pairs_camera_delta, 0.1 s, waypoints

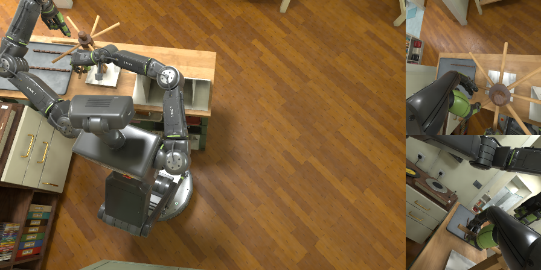R -561 -298 1226, -41 22 89, -91 -21 -37, 10, tips 15 33 126, 24 57 126, 6 58 126, -10 43 57, -22 41 52. L -605 -456 1190, 26 66 71, 55 50 -67, 24, tips 15 -27 124, 24 -66 126, 6 -66 125, -10 -40 66, -21 -39 60. Base. Camera 2169, 2 -30 -95

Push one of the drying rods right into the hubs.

R: position x=+0 y=+0 z=+0 rotation rx=+0.7 ry=-0.1 rz=+0.0 grip=+16 thumb thumb_x=+0 thumb_y=-9 thumb_z=-1 index index_x=+0 index_y=+12 index_z=-1 middle middle_x=+0 middle_y=+9 middle_z=+0 ring ring_x=+0 ring_y=+0 ring_z=+3 little little_x=+1 little_y=-2 little_z=+2 | L: position x=+0 y=+1 z=+0 grip=-1 thumb thumb_x=+0 thumb_y=+0 thumb_z=+0 index index_x=+0 index_y=+0 index_z=+0 middle middle_x=+0 middle_y=-1 middle_z=+0 ring ring_x=+0 ring_y=+0 ring_z=+0 little little_x=+0 little_y=+0 little_z=+0 | base forward=+0 left=+1 turn_left=-0.1
